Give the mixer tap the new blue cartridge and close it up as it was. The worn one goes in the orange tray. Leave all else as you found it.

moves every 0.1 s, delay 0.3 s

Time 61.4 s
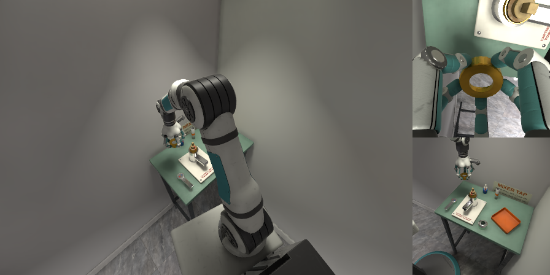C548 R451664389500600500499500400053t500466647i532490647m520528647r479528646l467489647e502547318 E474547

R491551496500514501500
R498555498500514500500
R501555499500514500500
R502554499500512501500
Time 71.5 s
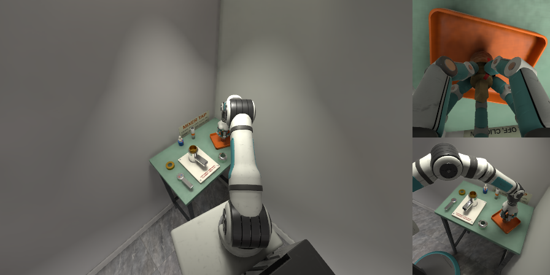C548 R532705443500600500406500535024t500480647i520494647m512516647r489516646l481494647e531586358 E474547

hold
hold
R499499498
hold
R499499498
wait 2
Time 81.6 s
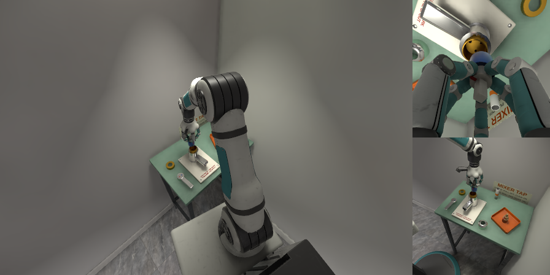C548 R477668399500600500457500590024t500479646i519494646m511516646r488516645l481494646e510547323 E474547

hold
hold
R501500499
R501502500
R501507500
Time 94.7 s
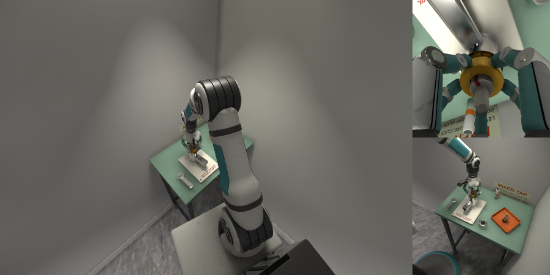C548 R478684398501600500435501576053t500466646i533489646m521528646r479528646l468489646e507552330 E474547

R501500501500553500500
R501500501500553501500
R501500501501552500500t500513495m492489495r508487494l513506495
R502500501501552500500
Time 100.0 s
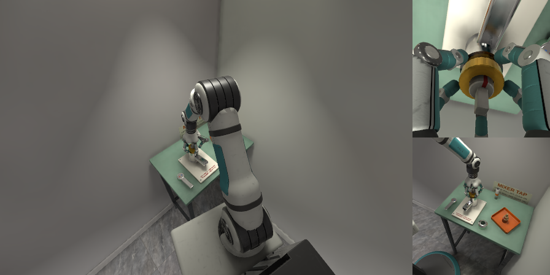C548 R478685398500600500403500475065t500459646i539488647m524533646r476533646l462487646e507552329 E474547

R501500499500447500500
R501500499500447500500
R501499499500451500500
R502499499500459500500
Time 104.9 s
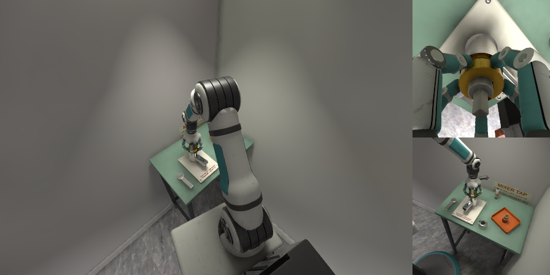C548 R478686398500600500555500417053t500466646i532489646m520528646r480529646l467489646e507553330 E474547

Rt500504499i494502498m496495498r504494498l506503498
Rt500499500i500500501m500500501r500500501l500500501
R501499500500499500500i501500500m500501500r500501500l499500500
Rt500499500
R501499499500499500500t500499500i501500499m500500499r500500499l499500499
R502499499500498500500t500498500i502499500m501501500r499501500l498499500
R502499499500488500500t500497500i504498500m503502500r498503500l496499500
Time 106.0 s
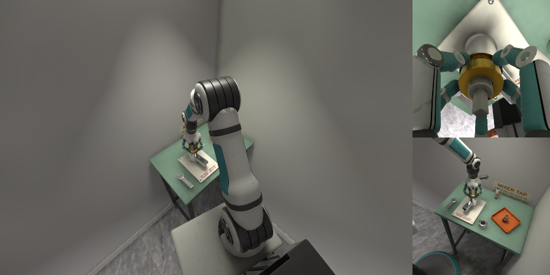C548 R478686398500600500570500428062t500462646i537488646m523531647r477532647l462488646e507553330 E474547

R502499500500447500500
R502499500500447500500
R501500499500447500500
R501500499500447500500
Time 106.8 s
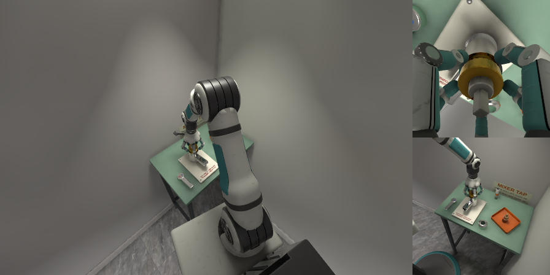C548 R478686398501600500575500567065t500460646i539488646m524532647r476533647l462488646e507553330 E474547

R502499500500447500500
R501499499500447500500
R501499499500447500500
R501499499500447500500
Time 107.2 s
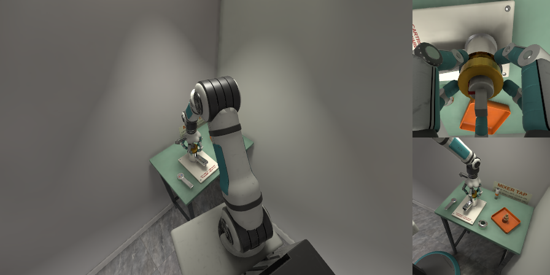C548 R478686398500600500505500600065t500460646i539488646m524532647r476533647l462488646e507553330 E474547

R501499499500447500500
R501499499500447500500
R501499499500447500500
R502499499500447500500
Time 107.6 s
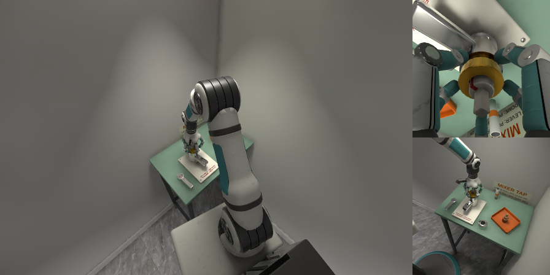C548 R478686398500600500433500574065t500460646i539488646m524532647r476533647l462488646e507553330 E474547

R502499499500447500500
R501499500500447500500
R501499500500447500500
R501499499500447500500
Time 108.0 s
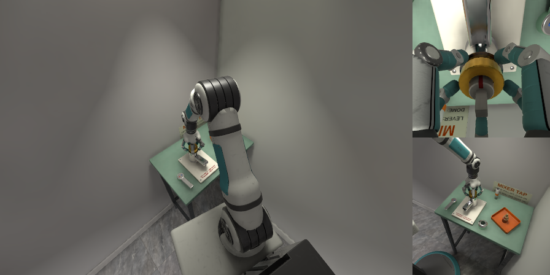C548 R478686398500600500401500514065t500460646i539488646m524532647r476533647l462488646e507553330 E474547

R502499499500447500500
R501499499500447500500
R501500499500447501500
R501500499500447501500
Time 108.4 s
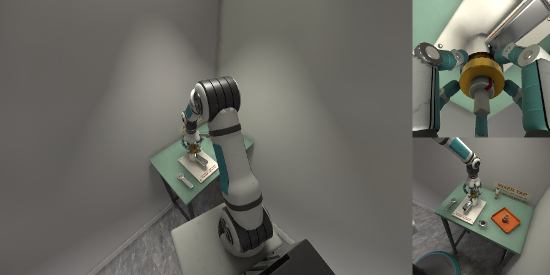C548 R478685398500600500420500439065t500460646i539488646m524532647r476533647l462488646e507553330 E474547

R502499499500451500500
R502499500500459500500
R501499500500471500500
R501499499500486500500
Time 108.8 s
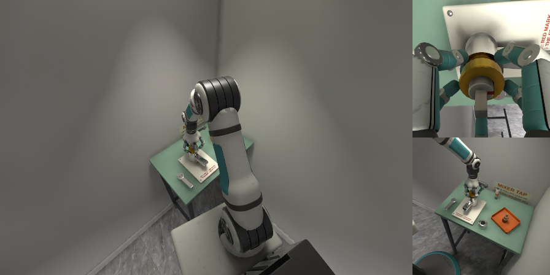C548 R478686398500600500486500401065t500460646i539488646m524532647r476533647l462488646e507553330 E474547

hold
hold
Rt500501500i499500500m499498499r501498499
Rt500504500i496501500m497496499r503495499l504501500
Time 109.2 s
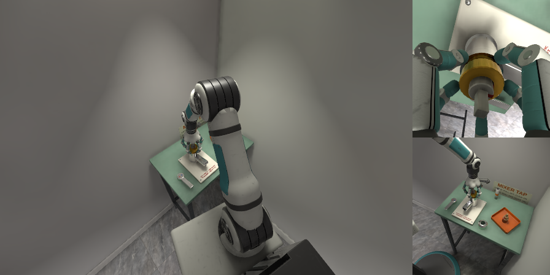C548 R478686398500600500521500402065t500460646i539488646m524532647r476533647l462488646e507553330 E474547

R501499499500501500500m497496500r503495500
R501499499500504500500t500504500i496501500
R502499500500515500500t500504500i495502500m497497500r502496500l504501500
R502500500501528500500t500504500m500501500r499500500l504501500
R501500500501540500500t500499500i495502500l499500500
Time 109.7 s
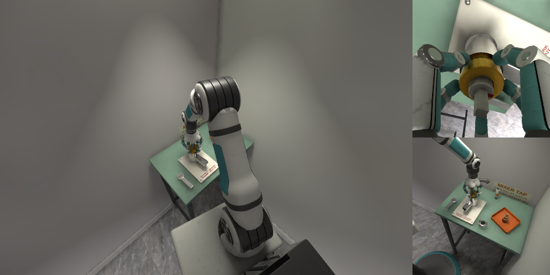C548 R478686398500600500520500402057t500463646i535488646m522529646r479530647l465488646e507553330 E474547

R501500499500549500500t500503499i495502498m496494498r505493497l505502498
R501500499500552501500t500510496i486504494m489485494r511485493l514505495
R501499499500553500500t500517493i478508489m484479489r515479489l522507490
R501499500500553500500t500517493i477509489m484479489r516479489l523507490
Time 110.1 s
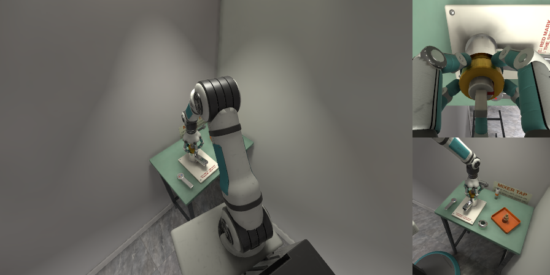C548 R478686398500600500474500404057t500465647i533489647m522530647r478530647l466489646e507553330 E474547

R501499500500553500500i477509489m484480489
R501498500500553500500r515480489l521507490
R501499500500553500500
R501499500501553500500
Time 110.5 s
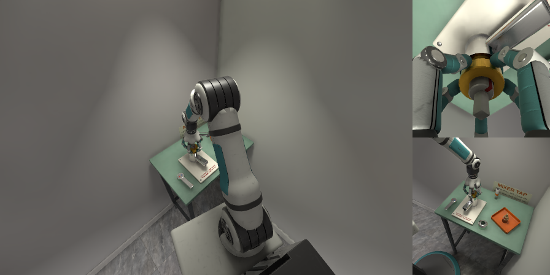C548 R478686398500600500413500450052t500467646i532488646m521527646r480528646l468489646e507553330 E474547

R501498500501553500500
R501498500500553500500
R501498500500553500500
R501498500500553500500
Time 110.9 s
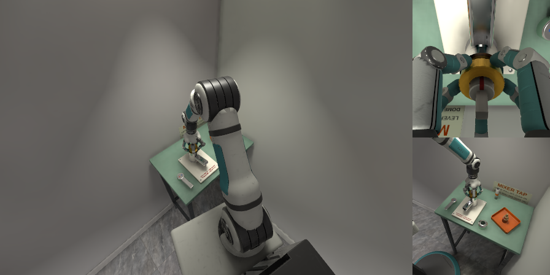C548 R478686398500600500404500527052t500467646i532488646m521527646r480528646l468489646e507553330 E474547

R501498500501553500500
R501498500501553500500
R501498501500553500500
R501498501500553500500
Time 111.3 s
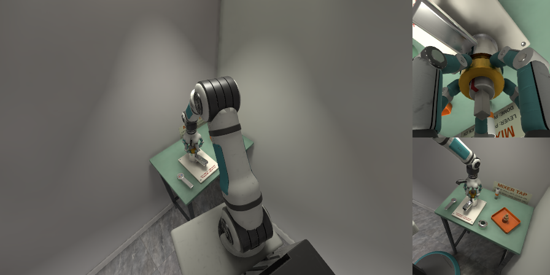C548 R478686398500600500451500587052t500467646i532488646m521527646r480528646l468489646e507553330 E474547

R501498500500553500500
R501498500500553500500
R502498500500553500500i478510489m483481489l522507490
R502498500500553500500
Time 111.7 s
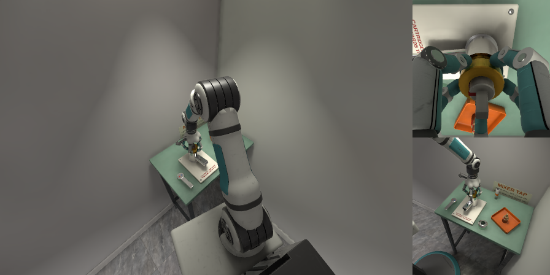C548 R478686398500600500536500593052t500467646i531488646m521527646r479528646l468489646e507553330 E474547

R502498500500553500500
R502499501500553500500i479514489m479484488r511477489l523502490
R502499500500547500500i481518489m477485488r508475489l524498490
R502498499500538500500i484521490m477487489r506474489l526494490
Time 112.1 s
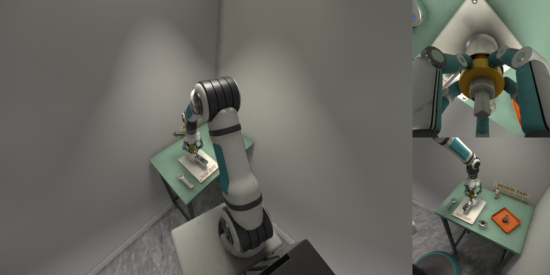C548 R478686398500600500591500541053t500466646i530484646m525525646r484531646l467494645e507553330 E474547

R502498499500523500500
R502498499500510500500i485523490m477488489r505473489l527492490
Ri485525489m476488489r504472489l527491489
Ri485526489r503472489l527490489
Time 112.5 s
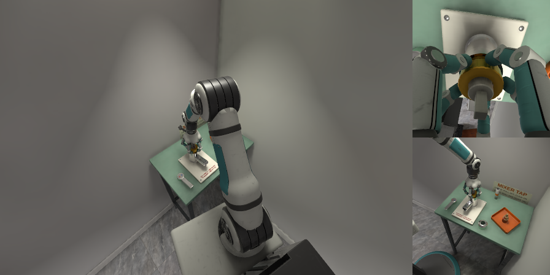C548 R478686398500600500600500492052t500467646i528483646m524524646r484531646l466495646e507553330 E474547

Rm476488489r503471489l528489489
hold
Rt500509497i489511495m487492495r502483495l515500495
R502499499t500501500i499501500m500498500r501499500l501502500
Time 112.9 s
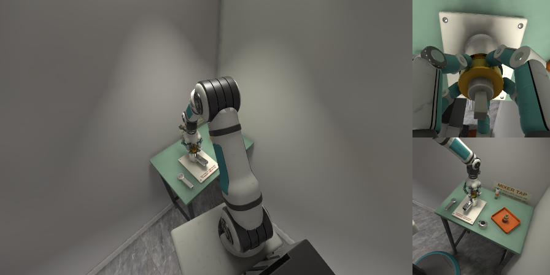C548 R478686398500600500600500490052t500467646i529484646m522525646r483531646l466493646e507553330 E474547

Rt500499500i500499500m501499500r501501500l500502500
Ri501501500m501500500l500501500
Rt500500499m500501499r500500499l500500499
Rt500500499i501502499r499501499l499500499
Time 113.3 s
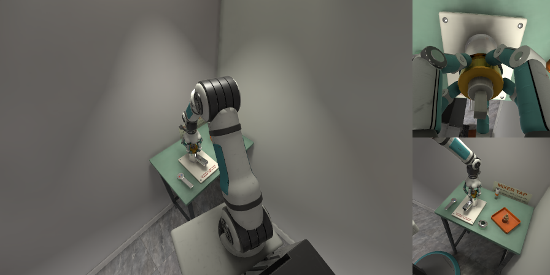C548 R478686398500600500599500489054t500465647i529482646m523526646r483531647l465492646e507553330 E474547

Rt500496499i504500499m502504499r497503499l496498499
Rt500491500i511501500m504508500r492506500l492495500
R501497499t500488501i516501501m505511501r490507501l490493501
R501492499t500490501m504510501r491506501l491494501
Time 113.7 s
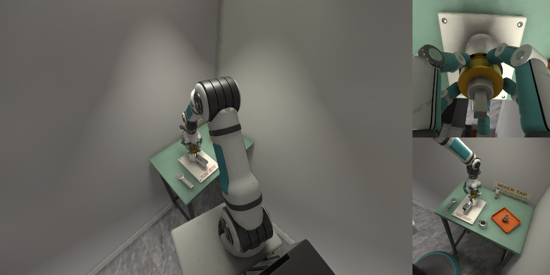C548 R478686398500600500599500487057t500464646i531482646m524527646r483533646l463493646e507553330 E474547

R501482499i508501501l495496501
R501468499i503501500l498498500
R502459499
R503458500500499500500r499500500
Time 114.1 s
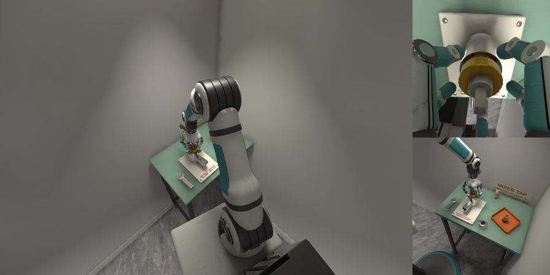C548 R478684398500600500599500487079t500452647i546484647m528538647r473539647l454486646e507552329 E474547

R510465500500497500500
R523477501500493500500
R538487502500489500500
R550494502500485500500
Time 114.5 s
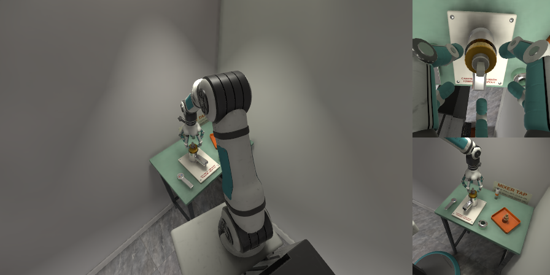C548 R480666398500600500599500489082t500451647i547484647m529539647r471540647l453485646e512545321 E474547

R556498503500483500500
R558499502500482500500
R556502502500482499500
R553506502500482499500
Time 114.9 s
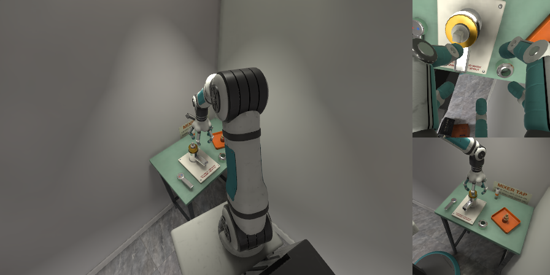C548 R496663399499600500600501507082t500451647i547484647m529539647r471540647l453485646e517543318 E474547

R546515502500483499500
R537527501500484500500
R526539500500483500500
R515548500500482499500
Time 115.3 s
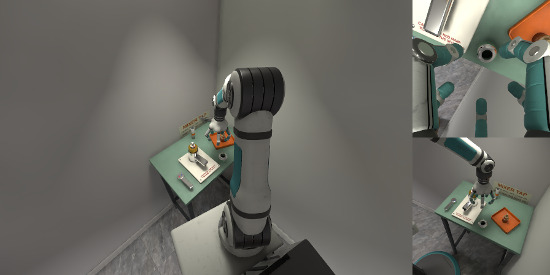C548 R519665401499600500595500533082t500451647i547485647m529539647r471540647l453485646e525542318 E474547

R507553499500483499500
R502555499501484500500
R501551499501487500500
R501543498501493500500
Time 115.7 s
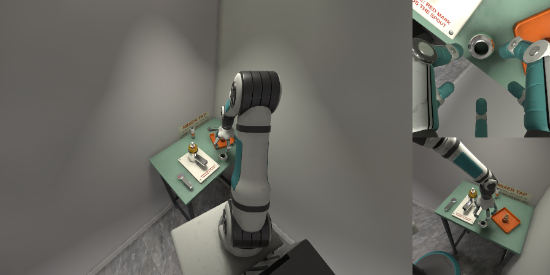C548 R529686401500600499581501558082t500451647i547485647m529540647r471540647l453485646e529550331 E474547

R500530498
R500513498
R500502499
hold
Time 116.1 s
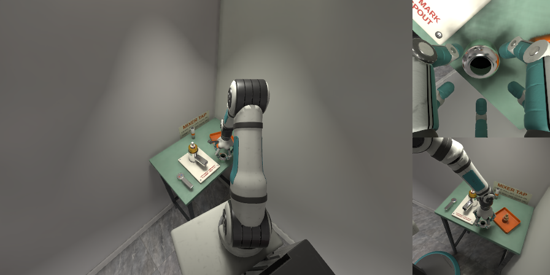C548 R529704401500600499574501568082t500451647i547485647m529540647r471540647l453485646e529558340 E474547

hold
hold
hold
R499499499
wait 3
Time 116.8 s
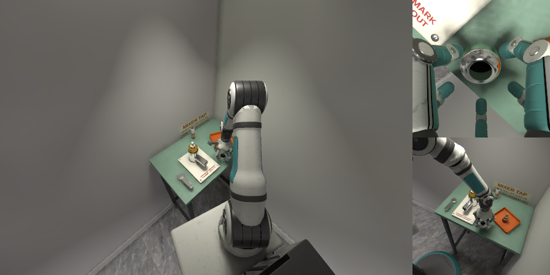C548 R529706401500600500574500568082t500451647i547485647m529540647r471540647l453485646e529560342 E474547

R501508499
R502517498
R501521498
R501519499
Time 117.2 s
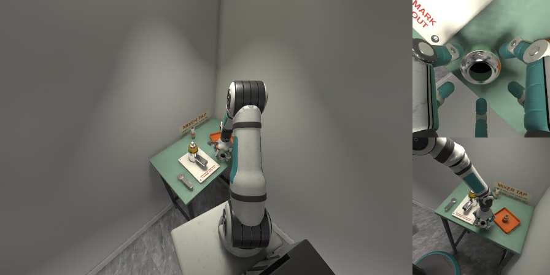C548 R528707401500600500574500568082t500451647i547485647m529540647r471540647l453485646e529561343 E474547

R500514499
R500508499
R500503499
hold
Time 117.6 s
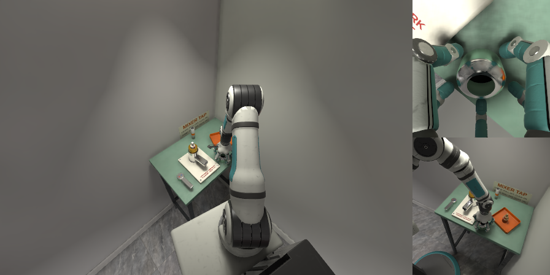C548 R529716401500600500574500567082t500451647i547485647m529540647r471540647l453485646e529566347 E474547

hold
Rt500502500i498501500m499499500r501498500l501500500
Rt500505500i495502500m497496500r503496500l505501500
Rt500505500r503496500
R500500498t500505500i495502500m497496500r503496500l505502500
Rt500505500i495502500m497496500r503496500l505502500
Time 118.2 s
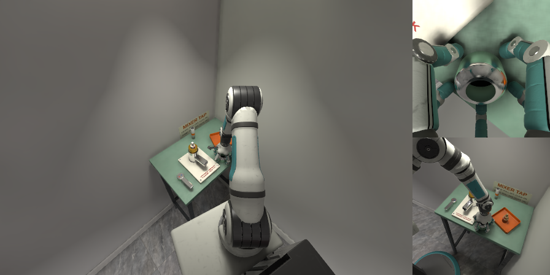C548 R529717401500600500574500568079t500452647i546485647m528539647r472539647l454485646e529567347 E474547

Rt500505500i495501500m497496500r503496500l505502500
Rt500505500i495501500m497496500r503496500l505502500
Rt500505500i495501500m497496500r503496500l505501500
Rt500501500i495502500m499499500r503496500l505501500
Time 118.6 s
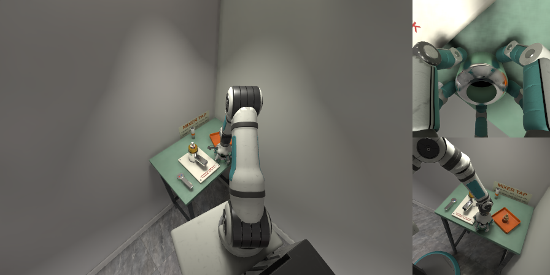C548 R529717401500600500574500568069t500458647i541487647m525534647r475535647l459487647e529567347 E474547

Rt500505498i493502498m496494498r504494498l506502498
R501499499t500516494i479507491m487482491r513482491l520507492
Rt500525489i467511483m479472483r520472483l532511484
Rt500527487i464512480m478469480r522470480l535512481
hold
Rt500526488m479469481
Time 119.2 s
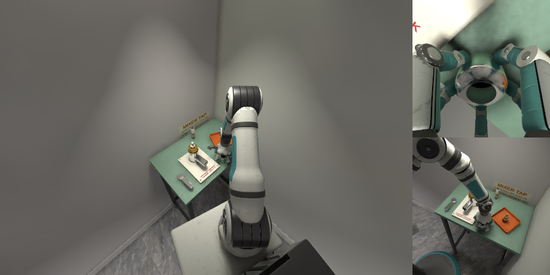C548 R529717401500600500574500568060t500463646i536488646m522531646r477530646l464488646e529567347 E474547

Rl534511482
Rr522470481
R500498499
R500493499
R500485499
R500472499500498500500
R500461499500495500500
R501452499500489500500
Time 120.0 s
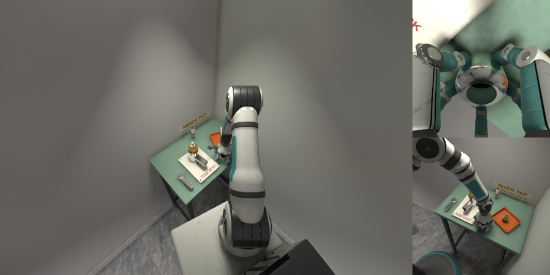C548 R529716401500600500574500568059t500463646i536488646m522531646r478531646l465489646e529566347 E474547

R501448499500483500500
R500447499499479500500
R499447499499477500500
R496447499500476500500
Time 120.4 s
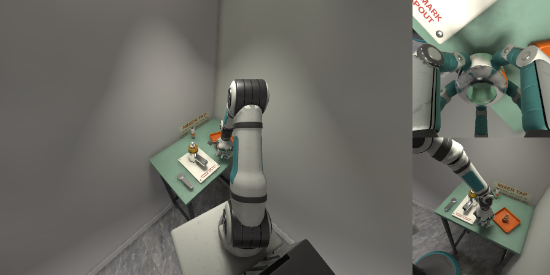C548 R529697401500600500565500576059t500463646i536488646m522531646r478531646l465489646e529554335 E474547

R492449498500477500500
R484456498500479500500
R474465498500480500500
R463477498499479500500
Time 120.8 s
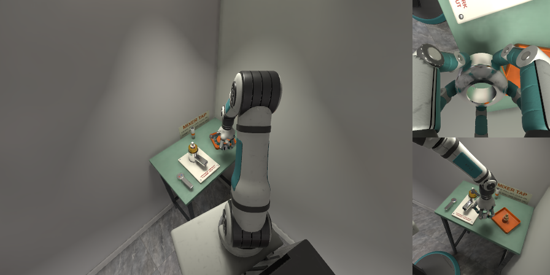C548 R527675401500600500536500593059t500463646i536488646m522531646r478531646l465489646e528544322 E474547

R456487497499478500500
R451495497500478500500
R449498496500477500500
R449499495500477500500i465512481m480469482
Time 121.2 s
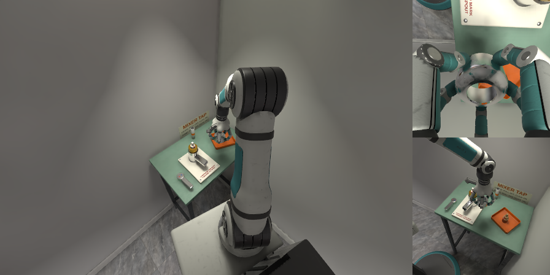C548 R514662400500600500505500600059t500463646i536488646m522531646r478531646l465489646e523541317 E474547

R450500496500478501500
R455503497500481501500
R463509497500485501500
R477518498500491501500
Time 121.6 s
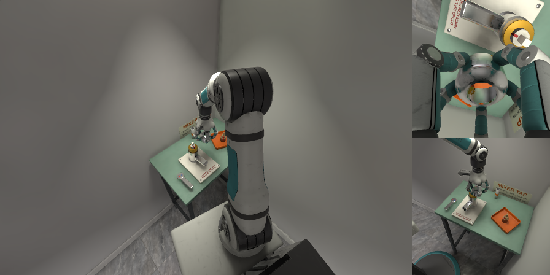C548 R492661399501600500471500596059t500463646i536488646m522531646r478531646l465489646e516542317 E474547

R490526499500496501500
R499528499
R501526499
R502515499
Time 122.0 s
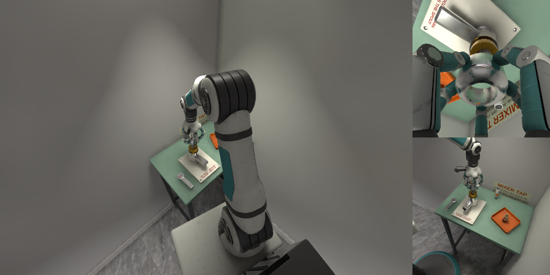C548 R479665398501600500454500589059t500463646i536488646m522531646r478531646l465489646e511545320 E474547

R502505499
hold
hold
hold
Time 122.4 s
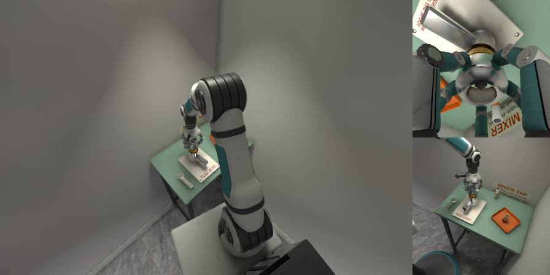C548 R478676398500600500453500588059t500463646i536488646m522531646r478531646l465489646e509549325 E474547

hold
Rt500525489i465513481
R502499499
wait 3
R501500500t500531485i459515474m476463475r526465474l540513475
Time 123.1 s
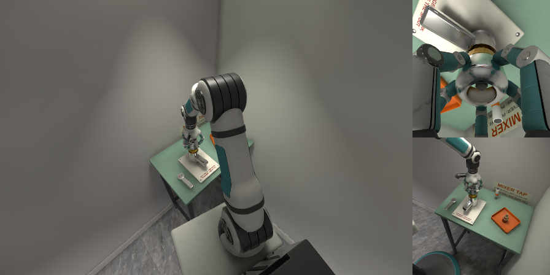C548 R478676398500600500453500588059t500463646i536488646m522531646r478531646l465489646e509549325 E474547

R501502500t500532483i457516472m475462472r527463472l542513473
R501507500i457516471m475461472l542513472
R502512499t500532483
R502515499
R501516499
R501514499
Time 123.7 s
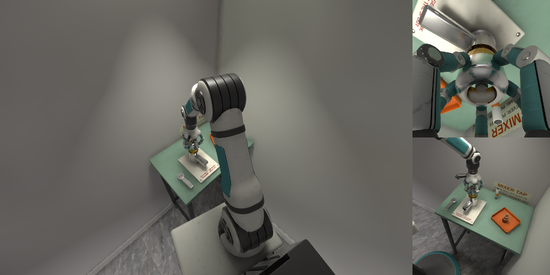C548 R478678398500600500453500588059t500463646i536488646m523531646r478531646l465489645e509549326 E474547

R501512499
R502510499
R501509500
R501511500
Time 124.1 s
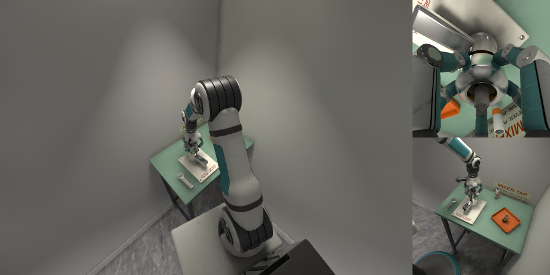C548 R478685398500600500453500588059t500463645i536488646m523531646r478531646l465489645e507552329 E474547

R501514500t500533483i457514472m473463472l542513473
R501515500
hold
hold
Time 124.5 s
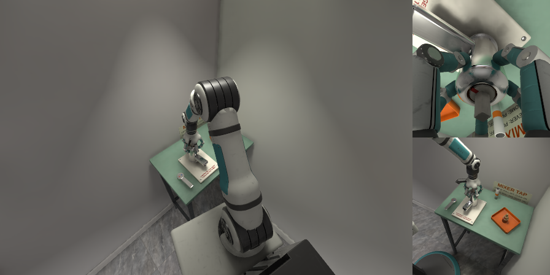C548 R478687399500600500453500588059t500463645i536488646m523531645r479531646l465489645e506553332 E474547

R501510500
R501506500
R501502500
R501499500
R501497500
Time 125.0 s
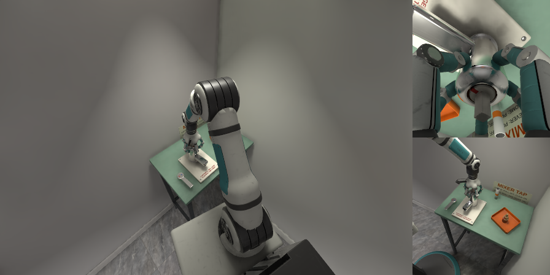C548 R478687399500600500453500588059t500463645i536488645m522531645r478531646l465489645e506553332 E474547

R501496500
hold
hold
R501497500t500518493i475508490m485479490r515479490l524508490
